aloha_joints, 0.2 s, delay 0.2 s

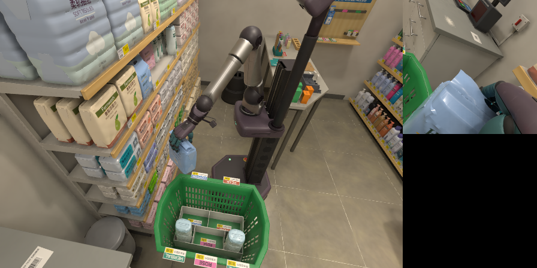R joints -34 20 6 112 -35 5 32, 459 339 1008, 13 6 -99, 76 64 14, 58, tips 16 8 125, 21 82 126, 4 80 126, -13 81 122, -28 78 109. Torso joints 683. Base. Camera 381 964 1702, -1 -72 -69, -100 0 2
[-0.592, 0.340, 0.106, 1.948, -0.612, 0.082, 0.559, 0.60, 0.016, 0.008, 0.125, 0.021, 0.082, 0.126, 0.004, 0.080, 0.126, -0.013, 0.081, 0.122, -0.028, 0.078, 0.109, 0.683, 0.000, 0.000, 0.000]

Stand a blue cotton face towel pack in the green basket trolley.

[-0.377, 0.549, 0.531, 1.814, -0.693, 0.093, 0.320, 0.41, 0.015, 0.022, 0.124, 0.021, 0.076, 0.125, 0.004, 0.077, 0.125, -0.012, 0.079, 0.122, -0.028, 0.076, 0.109, 0.683, 0.000, 0.000, 0.000]
